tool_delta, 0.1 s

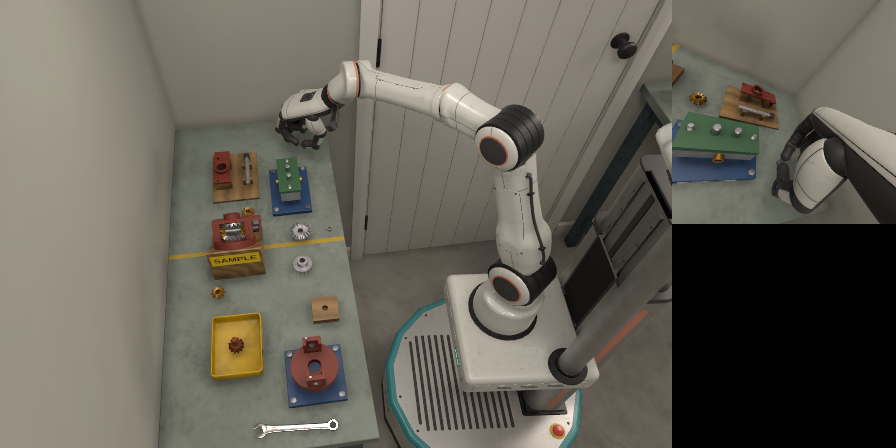R -98 1082 1052, -5 100 2, -93 -5 36, 0, tips 24 51 155, 26 78 157, 9 64 89, -15 61 79, -31 59 72. Base. Camera 1147, 0 81 59, 100 0 0

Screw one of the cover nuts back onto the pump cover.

R532506485500503475501t501506497i501495497m500499500r500500500l501500501 B500500500
